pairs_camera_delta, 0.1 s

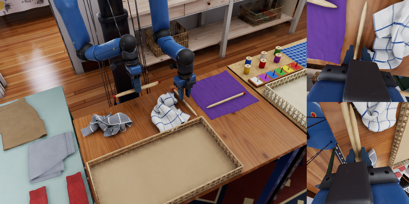R -77 -65 1158, 15 86 49, 37 42 -83, 23. L 154 -33 1198, 7 72 69, -90 35 -28, 27. Base. Camera 872, -7 -71 -70

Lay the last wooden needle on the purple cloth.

R: position x=+0 y=+0 z=+0 grip=-5 | L: position x=+0 y=+3 z=+2
